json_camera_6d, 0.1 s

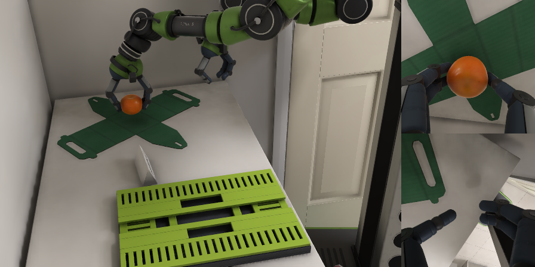R 45 -161 1479, 4 86 52, 76 -36 54, 34, tips 0 -27 130, 12 25 131, -12 25 131. L -197 -82 1373, 4 86 51, -96 17 -21, 50, tips 0 34 145, 12 -34 147, -12 -32 146. Base. Camera 686, -4 -85 -52
{"right": {"position": [0.045, -0.161, 1.479], "rotation": [-0.650, -0.372, 0.663, 0.759, -0.360, 0.542], "gripper": 0.034, "thumb": [0.000, -0.027, 0.130], "index": [0.012, 0.025, 0.131], "middle": [-0.012, 0.025, 0.131]}, "left": {"position": [-0.197, -0.082, 1.373], "rotation": [0.262, 0.483, -0.835, -0.964, 0.169, -0.205], "gripper": 0.050, "thumb": [0.000, 0.034, 0.145], "index": [0.012, -0.034, 0.147], "middle": [-0.012, -0.032, 0.146]}, "base": [0.000, 0.000, 0.000]}

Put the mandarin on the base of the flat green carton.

{"right": {"position": [0.046, -0.161, 1.480], "rotation": [-0.648, -0.370, 0.665, 0.760, -0.362, 0.540], "gripper": 0.025, "thumb": [0.000, -0.021, 0.130], "index": [0.012, 0.020, 0.131], "middle": [-0.012, 0.020, 0.131]}, "left": {"position": [-0.195, -0.059, 1.389], "rotation": [0.258, 0.490, -0.833, -0.965, 0.165, -0.202], "gripper": 0.036, "thumb": [0.000, 0.027, 0.144], "index": [0.012, -0.027, 0.146], "middle": [-0.012, -0.028, 0.146]}, "base": [0.000, 0.000, 0.000]}
